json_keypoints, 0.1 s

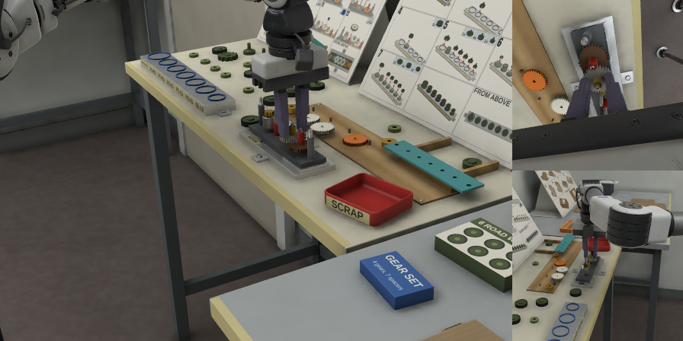R 693 26 58, 0 0 -100, -96 -28 0, 22. Camera 479 -1053 508, 13 89 -43, 98 -17 -6
{"arm": {"points": [692.6, 26.8, 178.1, 712.9, 32.2, 58.2, 672.8, 20.5, 58.1]}}

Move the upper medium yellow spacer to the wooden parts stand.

{"arm": {"points": [693.7, 27.0, 178.4, 705.7, 30.2, 58.3, 680.1, 22.7, 58.5]}}
